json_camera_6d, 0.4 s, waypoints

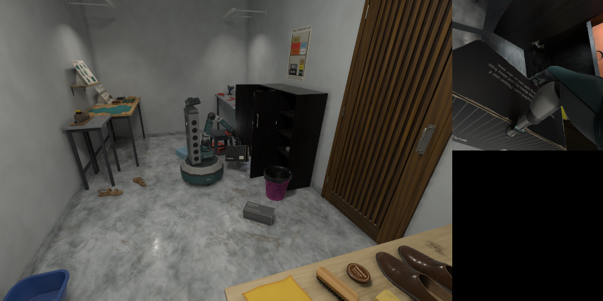R 157 -63 2814, 10 99 6, 61 -11 79, 96, tips 15 -16 121, 20 109 123, 4 107 126. Base. Camera 1460, 0 -91 -41
{"arm": {"position": [0.157, -0.063, 2.814], "rotation": [-0.789, 0.046, 0.612, 0.605, -0.109, 0.788], "gripper": 0.096, "thumb": [0.015, -0.016, 0.121], "index": [0.020, 0.109, 0.123], "middle": [0.004, 0.107, 0.126]}, "base": [0.000, 0.000, 0.000]}

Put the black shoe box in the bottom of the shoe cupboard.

{"arm": {"position": [0.162, -0.071, 2.843], "rotation": [-0.884, 0.241, 0.400, 0.386, -0.106, 0.917], "gripper": 0.094, "thumb": [0.012, 0.012, 0.124], "index": [0.019, 0.076, 0.129], "middle": [0.005, 0.084, 0.127]}, "base": [0.000, 0.000, 0.000]}
